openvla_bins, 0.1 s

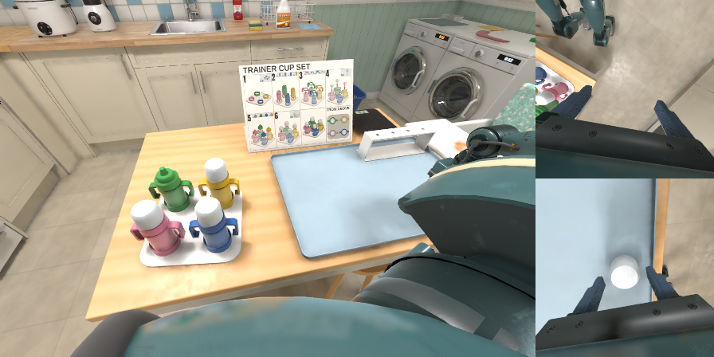R 457 71 589, 0 71 70, 33 66 -67, 72. L -429 156 53, 0 71 71, -85 37 -37, 110. Base. Head -32 45. Camera 519, 0 -71 -71

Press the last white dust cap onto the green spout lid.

128 130 131 128 128 128 168 128 128 128 128 128 128 255 128 128 128 128 128
